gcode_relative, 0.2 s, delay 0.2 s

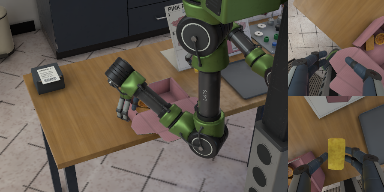R 562 -86 916, 10 -5 -99, -32 -95 1, 36, tips 0 -26 145, 12 27 147, -12 26 146. L 362 329 960, 6 4 -100, 57 -82 0, 45, tips 0 32 145, 12 -30 146, -12 -30 146. Base. Camera -792 810 2009, 71 -33 -62, -43 -90 -1

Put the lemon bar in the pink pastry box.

T1 G91 G1 X-7.2 Y41.7 Z0.0 A-0.5 B-0.3 C14.3 S20.8
T2 G91 G1 X0.0 Y0.0 Z0.0 A0.0 B0.0 C0.0 S44.9
